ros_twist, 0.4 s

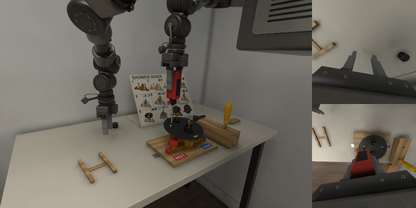R 415 90 271, 0 0 -100, 27 -96 0, 42. L 595 296 61, 0 -1 -100, 81 -59 1, 44. Base. Camera -74 506 386, 79 -54 -29, -56 -83 4

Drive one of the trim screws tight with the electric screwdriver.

right_twist: {linear: {x: -0.001, y: 0.000, z: -0.006}, angular: {x: 0.00, y: 0.00, z: 0.00}}
right_gripper: {position: 0.032}
left_twist: {linear: {x: 0.000, y: 0.000, z: 0.000}, angular: {x: 0.00, y: 0.00, z: 0.00}}
left_gripper: {position: 0.044}
cmd_vel: {linear: {x: 0.000, y: 0.000}, angular: {z: 0.000}}
